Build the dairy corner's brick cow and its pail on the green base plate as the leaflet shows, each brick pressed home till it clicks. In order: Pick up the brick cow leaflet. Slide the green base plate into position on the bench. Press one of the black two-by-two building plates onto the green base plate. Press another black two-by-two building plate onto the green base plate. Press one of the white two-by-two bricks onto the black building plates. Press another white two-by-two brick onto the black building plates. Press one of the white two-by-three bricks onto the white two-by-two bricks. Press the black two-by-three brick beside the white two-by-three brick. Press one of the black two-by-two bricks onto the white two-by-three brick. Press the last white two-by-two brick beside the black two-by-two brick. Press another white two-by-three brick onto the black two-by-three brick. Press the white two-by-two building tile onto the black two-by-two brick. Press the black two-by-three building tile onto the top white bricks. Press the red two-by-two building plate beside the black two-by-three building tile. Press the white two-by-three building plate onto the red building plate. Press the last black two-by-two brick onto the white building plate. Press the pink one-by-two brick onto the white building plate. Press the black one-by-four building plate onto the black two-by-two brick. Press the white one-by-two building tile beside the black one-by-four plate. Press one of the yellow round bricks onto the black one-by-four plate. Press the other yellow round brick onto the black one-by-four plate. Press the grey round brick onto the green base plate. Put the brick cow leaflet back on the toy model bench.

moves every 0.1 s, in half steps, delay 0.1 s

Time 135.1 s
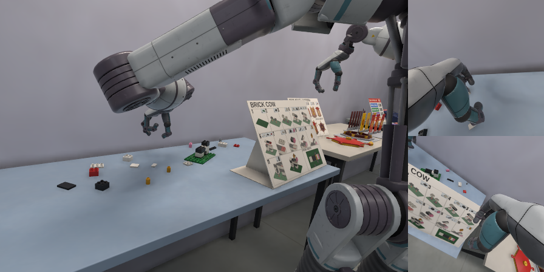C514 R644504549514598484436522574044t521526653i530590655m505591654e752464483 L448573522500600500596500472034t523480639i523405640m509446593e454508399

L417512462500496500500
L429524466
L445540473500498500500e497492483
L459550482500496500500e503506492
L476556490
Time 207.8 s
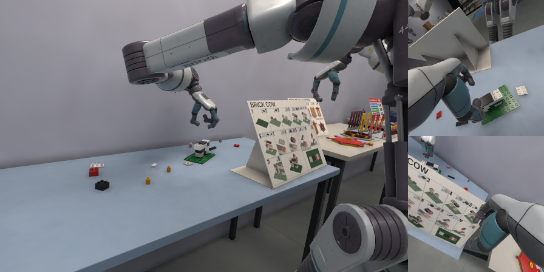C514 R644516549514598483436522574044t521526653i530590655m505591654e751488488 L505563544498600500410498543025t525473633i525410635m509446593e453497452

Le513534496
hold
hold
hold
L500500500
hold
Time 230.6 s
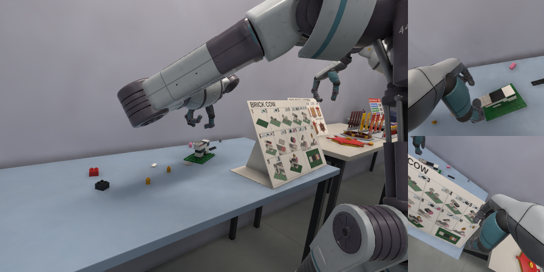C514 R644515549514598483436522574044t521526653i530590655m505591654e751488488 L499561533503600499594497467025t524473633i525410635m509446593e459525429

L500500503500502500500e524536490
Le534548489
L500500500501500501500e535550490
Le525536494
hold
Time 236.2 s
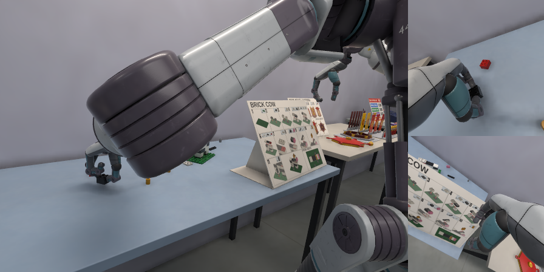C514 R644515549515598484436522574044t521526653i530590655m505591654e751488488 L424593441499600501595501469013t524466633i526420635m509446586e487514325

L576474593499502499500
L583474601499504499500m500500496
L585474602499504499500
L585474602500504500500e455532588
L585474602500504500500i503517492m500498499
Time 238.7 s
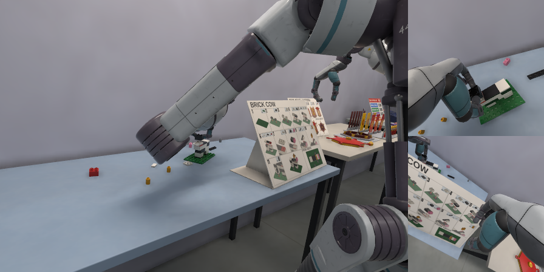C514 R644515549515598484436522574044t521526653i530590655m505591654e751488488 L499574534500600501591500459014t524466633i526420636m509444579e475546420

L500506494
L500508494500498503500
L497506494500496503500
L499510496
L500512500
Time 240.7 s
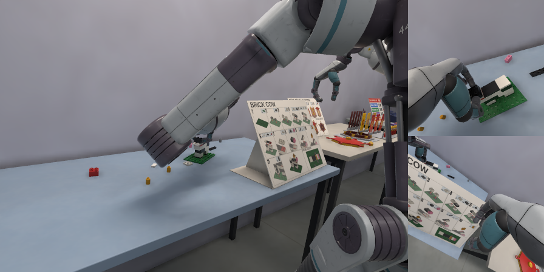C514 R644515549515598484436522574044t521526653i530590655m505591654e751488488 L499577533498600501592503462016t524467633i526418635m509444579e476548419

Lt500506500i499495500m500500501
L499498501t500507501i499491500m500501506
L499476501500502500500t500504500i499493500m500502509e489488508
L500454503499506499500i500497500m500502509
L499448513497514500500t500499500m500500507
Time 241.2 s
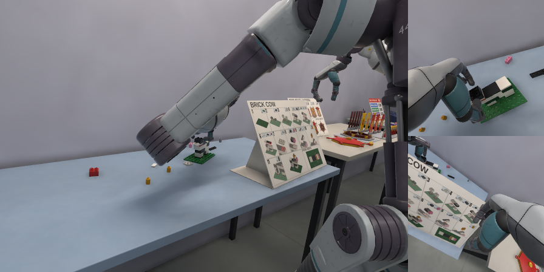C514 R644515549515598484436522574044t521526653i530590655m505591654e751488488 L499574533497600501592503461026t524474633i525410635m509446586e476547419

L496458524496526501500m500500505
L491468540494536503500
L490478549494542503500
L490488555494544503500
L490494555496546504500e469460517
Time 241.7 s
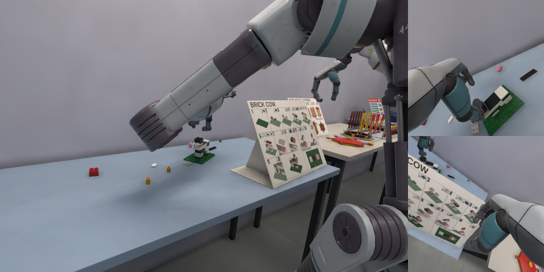C514 R644515549515598484436522574044t521526653i530590655m505591654e751488488 L497565543494600496574502433025t524473633i525410635m509446592e468537426

L490496552497546503500
L490498549497546503500
L490500547497548503500
L490500547499548504500
L490500547500546503500
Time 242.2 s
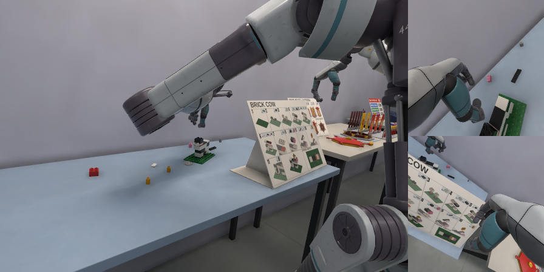C514 R644515549515598484436522574044t521526653i530590655m505591654e751488488 L495564555488599495543500410025t524473633i525410635m509446592e463530430

L491502545500546503500
L491502545501548504500
L490502544500548506500
L490504544501546504500
L490508544503546506500
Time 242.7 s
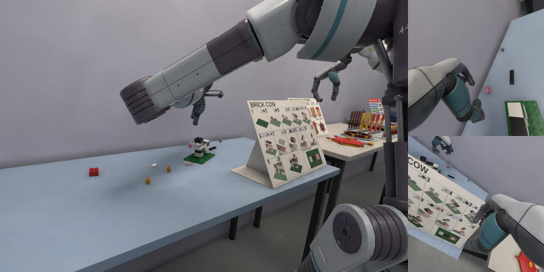C514 R644515549515598484436522574044t521526653i530590655m505591654e751488488 L492564568482598500501500400025t524473633i525410635m509446592e459523434

L490514541503544506500
L490516538503542506500
L490524535503542503500
L491532534503542503500
L493540527504542504500
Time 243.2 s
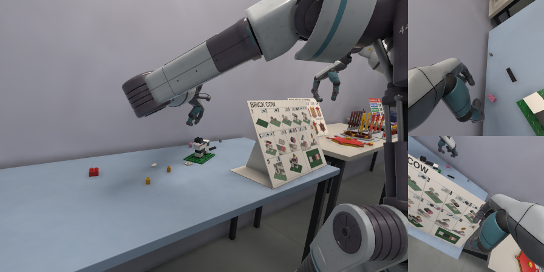C514 R644515549515598484436522574044t521526653i530590655m505591654e751488488 L490569579478597509461500408025t524473633i525410635m509446592e458519440

L494544523504540504500
L494552517504540504500
L494558511504540504500
L494556506504534504500
L497544503503524503500e508506508
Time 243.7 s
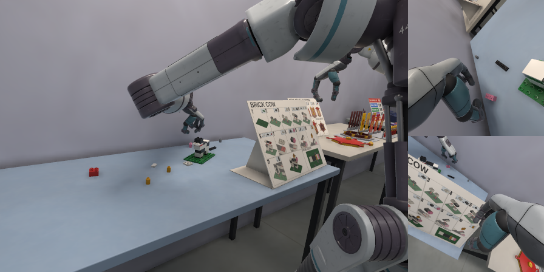C514 R644515549515598484436522574044t521526653i530590655m505591654e751488488 L489582584479596520430500429025t524473633i525410635m509446592e461521445

L500526500
hold
L500502500500500500500
L500500500
hold
Lt500498500i500502500
L500504500t500495500i500505500
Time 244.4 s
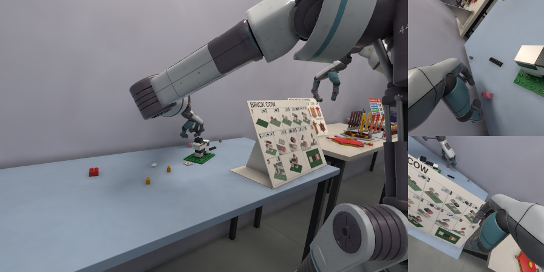C514 R644515549515598484436522574044t521526653i530590655m505591654e751488488 L489587584480595522425500434025t524473633i525410635m509446592e462521446

L500508500t500492500i501508500
L500510500t500490500i501510500
L499510499t500492500i501511500
L499510499t500494500i501505500
L500510497t500495500i501504500
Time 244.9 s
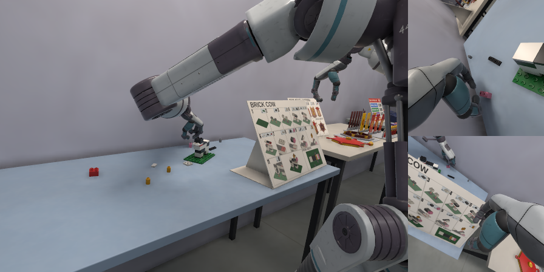C514 R644515549515598484436522574044t521526653i530590655m505591654e751488488 L488589584480595522425500434007t524462634i526423635m509446592e463522446

L501510499t500505499i500502499
L499512499t500500497i501508497m500500497
L499512499t500502500i500501500m500499501
L500514500t500498501i500499501
L500516500t500500501
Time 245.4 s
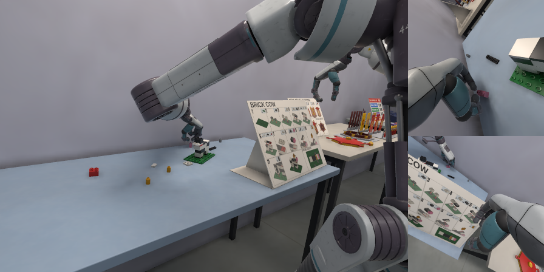C514 R644515549515598484436522574044t521526653i530590655m505591654e751488488 L488592584480595522425500434004t524461632i527428634m509446592e463523445

L500516500t500495498i500504498m500500498
Lt500497500i500499500m499500500
hold
Lm500500501
hold
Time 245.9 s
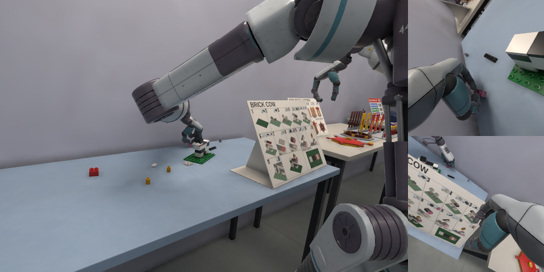C514 R644515549515598484436522574044t521526653i530590655m505591654e751488488 L489594584480595522425500434002t524458633i527426635m508445593e464524446

hold
L499504501
L499506501
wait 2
L501504499
L500506500
hold
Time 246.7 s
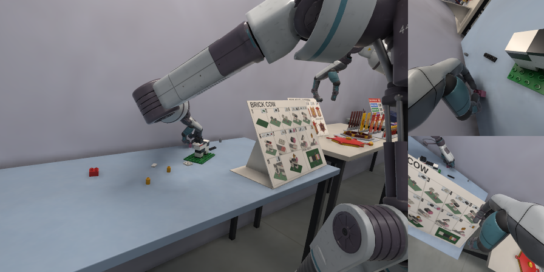C514 R644515549515598484436522574044t521526653i530590655m505591654e751488488 L488595584480595522425500434002t524458633i527425635m509445593e464525446

hold
Lt500501501
Li499500501
L501504499
L501504490
L500504480t501501501
L499504476
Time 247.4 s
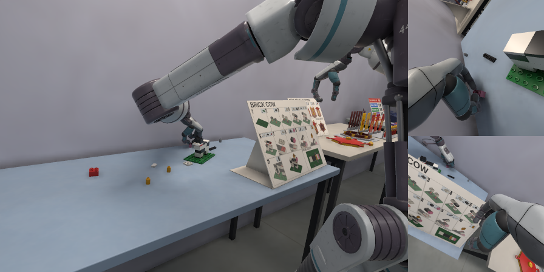C514 R644515549515598484436522574044t521526653i530590655m505591654e751488488 L489595583480595522425500434002t523458633i526425636m509445593e464525445

L499504473
L497504472
L499502473
L499502476
L500500480t500499499i500500499
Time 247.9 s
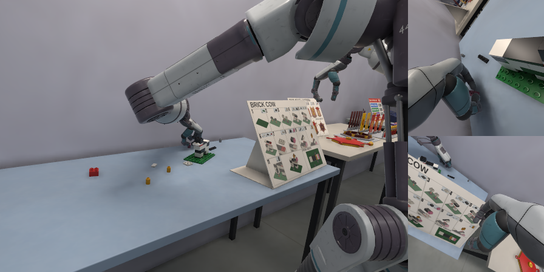C514 R644515549515598484436522574044t521526653i530590655m505591654e751488488 L488596576480595522425500434003t524459634i526425636m509445593e461523439

L501500487
hold
hold
hold
L500482500500504500500t500504500i500496500
L499466501501510501500t500508500i499493500
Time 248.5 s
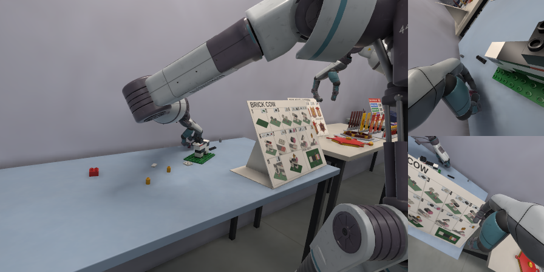C514 R644515549515598484436522574044t521526653i530590655m505591654e751488488 L488596574480595522425500434003t524458633i527425635m509445593e459523437

L496466516506516503500t500511500i499490500
L494480528506520503500t500510502i499491500
L494492537503518503500t500506500i499494500
L493496538503516503500
L496502524
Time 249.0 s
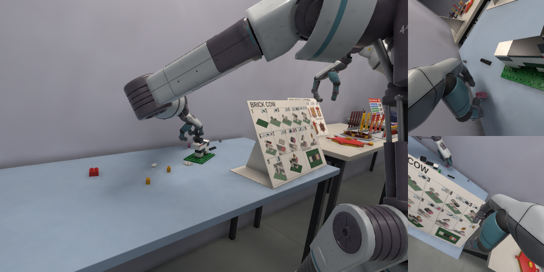C514 R644515549515598484436522574044t521526653i530590655m505591654e751488488 L487589579482594528416500445021t524470634i525413635m509445593e460521441

hold
hold
hold
L501520499501500501500
L500538500
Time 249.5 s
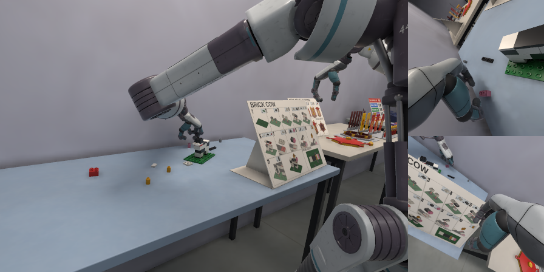C514 R644515549515598484436522574044t521526653i530590655m505591654e751488488 L487589582482594530414500449022t524471633i525412635m509445593e462522444

L500546500
L499536501503498500500
L499522499
L500508497
hold
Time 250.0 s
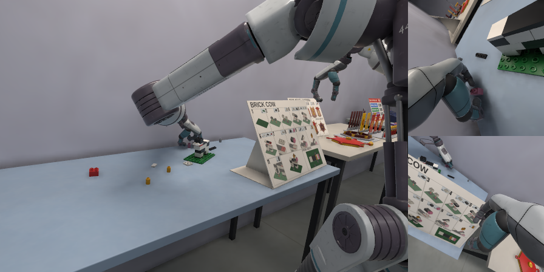C514 R644515549515598484436522574044t521526653i530590655m505591654e751488488 L487598582482593531414500448022t524471633i525412635m509445593e464526444

hold
Lt500499500i500502500
Lt500495500i501505500
hold
Li501505500
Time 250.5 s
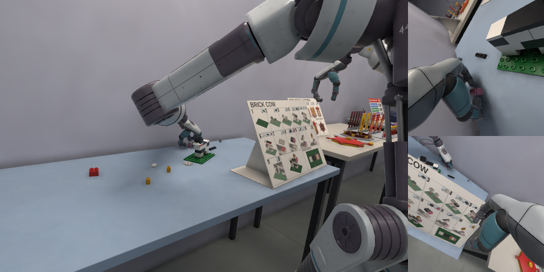C514 R644515549515598484436522574044t521526653i530590655m505591654e751488488 L487598582482593531414500448016t524468633i526416635m509445593e464526444

Li501505500
Lt500499500i500505500
Lt500498500i500505500
Lt500497500i500505500
Lt500496500i501505500
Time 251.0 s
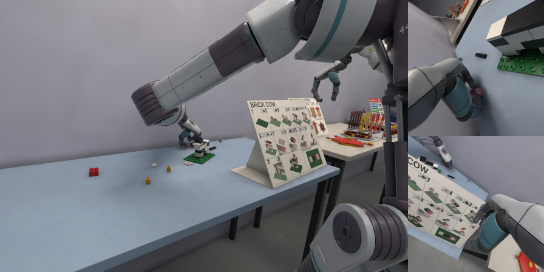C514 R644515549515598484436522574044t521526653i530590655m505591654e751488488 L487598582482593531414500448010t524465633i526423635m509445593e464526444

Li501505500
Lt500497500i501505500
Lt500501500i499500500
Lt500499499i500501499m500500499
Lt500496498i500503497m500500496
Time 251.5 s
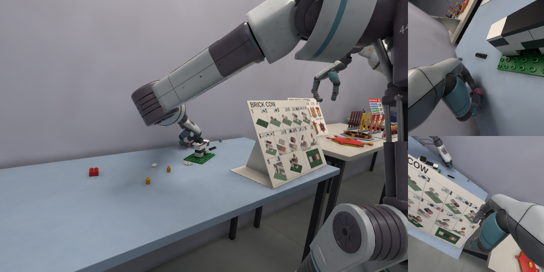C514 R644515549515598484436522574044t521526653i530590655m505591654e751488488 L487598582482593531414500448006t524462633i527427636m509445593e464526444

Lt500494498i501505497
Lm500500496
Lt500495499i501506498m500500496
Lm500500496
Lm500500496
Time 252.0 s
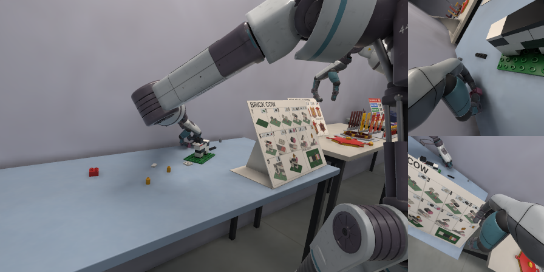C514 R644515549515598484436522574044t521526653i530590655m505591654e751488488 L487598582482593531414500448003t524460632i527428635m509445587e464526444

L499498499t500495498i501507497m500500496
L494492492500504500500m500500496e489488494
L489486480500506500500
L477488463500512500500m500499497
L472496449499516499500
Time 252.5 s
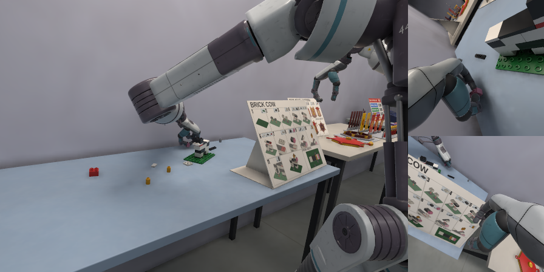C514 R644515549515598484436522574044t521526653i530590655m505591654e751488488 L485596579482593532413500451003t524460632i527429635m509445581e462524442

L466500441497520500500
L465500442497522500500
L465502442497522500500
L469504446499518499500
L476510459500512500500
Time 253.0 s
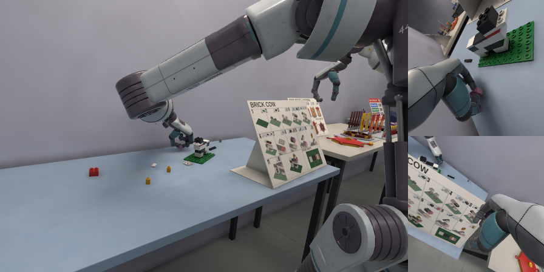C514 R644515549515598484436522574044t521526653i530590655m505591654e751488488 L477596564488594533405500468003t524460632i527429635m509444579e456519432

L486516475
L494512489
L497506497
hold
hold
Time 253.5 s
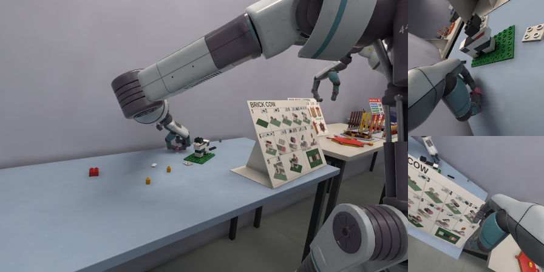C514 R644515549515598484436522574044t521526653i530590655m505591654e751488488 L474598559490594534404500471003t524460632i527429635m509444579e455519428

Lt501496499i501505498
L500500500t500499500i500502499
Lt500501500i500499500
hold
Lt500501500i500499500
L500496500t500501500i500499500
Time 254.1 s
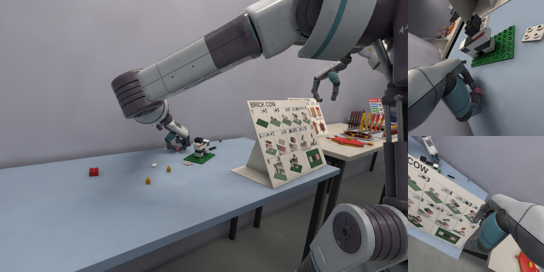C514 R644515549515598484436522574044t521526653i530590655m505591654e751488488 L474598559490594534404500471005t524461633i527428635m509444579e455519428

L500476500t500503500i499497500
L501458501499496499500t500508501i499491499m500501504
L503462503496482499500t500509501i498488500m500500507
L504482501492466497500t500510501i498488500m500500507e484476490
L501492501490460496500t500508501i499490500m500500507e484476490
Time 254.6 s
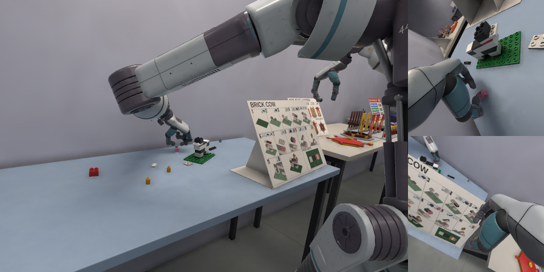C514 R644515549515598484436522574044t521526653i530590655m505591654e751488488 L474592559488594532406500466016t524469633i526419635m509445583e453515427

L501492504492458494500t500505500m500501506
L503492503493458493500t500501500m500501505
L501492501493458493500t500499499
L501492501493458493500m500500502
L501494501494458492500
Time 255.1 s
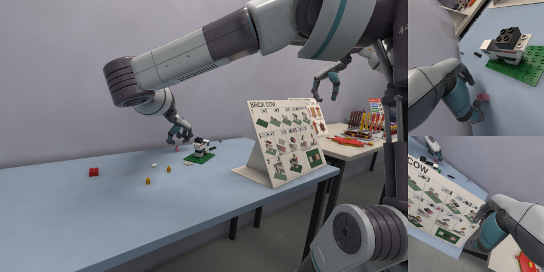C514 R644515549515598484436522574044t521526653i530590655m505591654e751489488 L474590559483597518426499433027t524475634i525409635m509446592e450510425

L500496500496460493500
L499494501496460493500
L499494501494458492500
L499496499496458490500
L497498497497458492500
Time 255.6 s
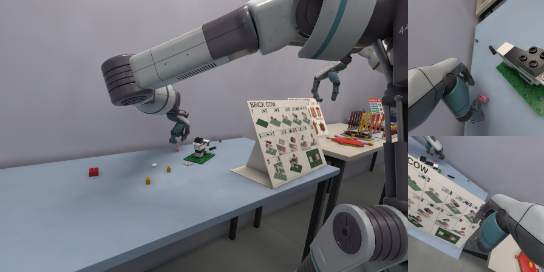C514 R644515549515598484436522574044t521526653i530590655m505591654e751489488 L474588559486599506457499410027t524475633i525409635m509446593e449510423

L494498497497458492500
L496500499499458490500
L494502497500458492500
L496504496500460492500
L496504496500460492500
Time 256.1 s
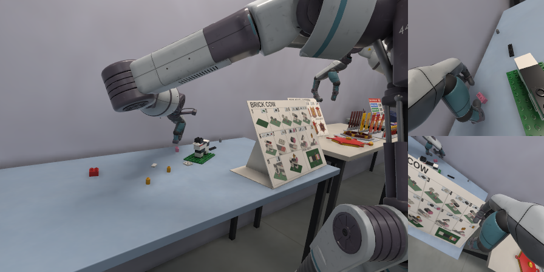C514 R644515549515598484436522574044t521526653i530590655m505591654e751489488 L473588558494600500495500400027t524475633i525409635m509446593e451514421

L494502497501464493500
L496504496500472494500
L497502497500486497500
L499500499500496500500
hold
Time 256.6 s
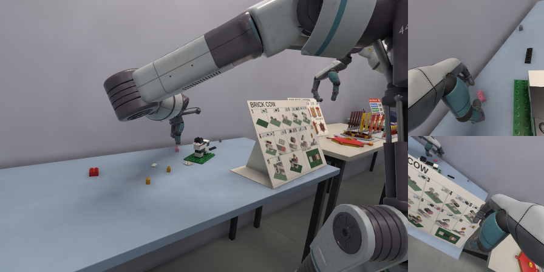C514 R644515549515598484436522574044t521526653i530590655m505591654e751489488 L472589557501600500523500403027t524475633i525409635m509446593e453519419

hold
hold
hold
L500522503500498500500
L500540506
L499550504500498500500
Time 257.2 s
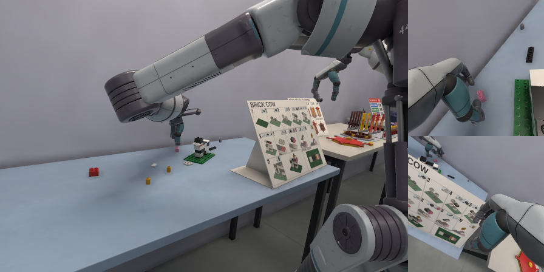C514 R644515549515598484436522574044t521526653i530590655m505591654e751488488 L472592557500600499524499403027t524475633i525409635m509446593e454520419

L497540503
L500526500
hold
hold
hold
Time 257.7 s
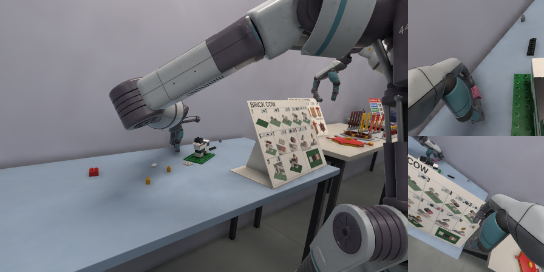C514 R644515549515598484436522574044t521526653i530590655m505591654e751489488 L472599558500600500524500403027t524475633i525409635m509446593e456524420

Lt500498500i500502500
Lt500495500i500505500
hold
Lt500496500i500505500
Li500505500
Lt500498500i501505500
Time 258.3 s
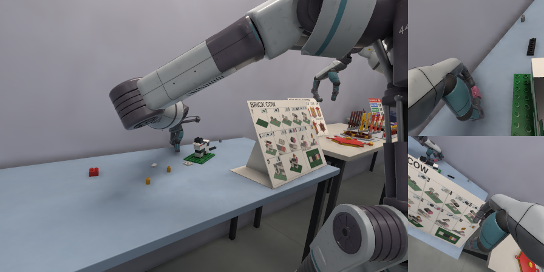C514 R644515549515598484436522574044t521526653i530590655m505591654e751489488 L472599558500600500524500403020t524470633i525414635m509446593e456524420

Lt500498500i501505500
Lt500497500i501505500
Lt500499499i500502499
Lt501494498i501506497m500500497
Lt501489496i502511495m500501496
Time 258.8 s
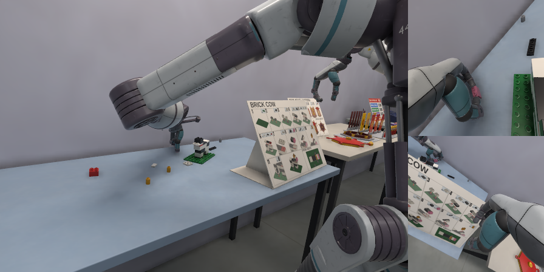C514 R644515549515598484436522574044t521526653i530590655m505591654e751489488 L472599558500600500524500403015t524468633i526420636m509446593e456524420

Lt501488496i502512495
Lt501487496i502514495m500500496
Li502514494m500500496
Lm500500496
Lt501487495m500500496
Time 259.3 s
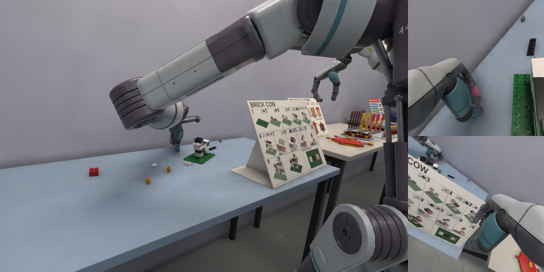C514 R644515549515598484436522574044t521526653i530590655m505591654e751489488 L472599558500600500524500403013t524466633i526420635m509446587e456524420

hold
L500496500m500500496
L500474500500498500500
L501446499500494500500m500499497
L506418494500480500500
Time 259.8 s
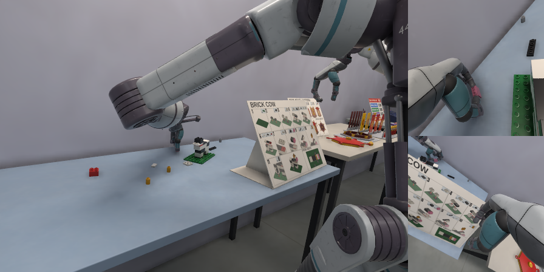C514 R644515549515598484436522574044t521526653i530590655m505591654e751489488 L472597558500600500525500403013t524466633i526420635m509446581e456523420

L511402489500468500500
L518408479500462500500m500499499
L523424472497462500500
L528448463497464500500
L535464456497464500500
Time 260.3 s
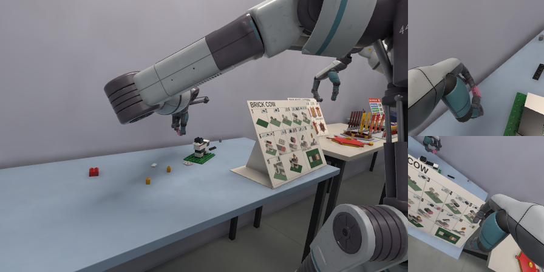C514 R644515549515598484436522574044t521526653i530590655m505591654e751489488 L475574554500600501550500413014t524466633i526420635m509444579e454521418

L547478442497460500500
L555482431497454500500
L561484422497452500500
L559488421496452501500e530540501
L554502432496462501500
